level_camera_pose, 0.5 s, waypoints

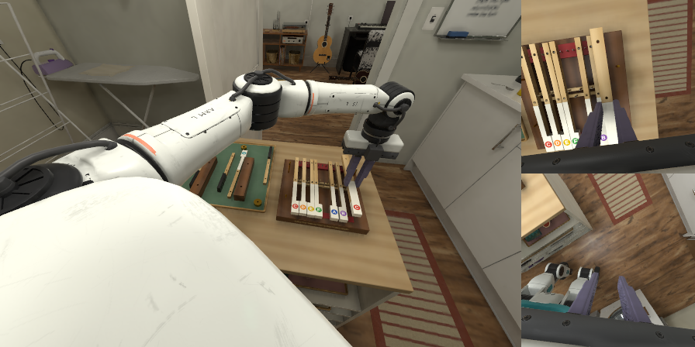R 372 274 -138, 0 100 0, 66 0 -75, 40. L 284 434 410, 0 100 0, 98 0 -18, 21. Base. Head 48 44. Camera 1348, 0 70 72, 100 0 0
R593568215500600500566500425040 L571609352500600500598500482021 B500500500 E500500

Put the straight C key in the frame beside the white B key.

R593568216500600501566500425040 L571612353500600500598500482000
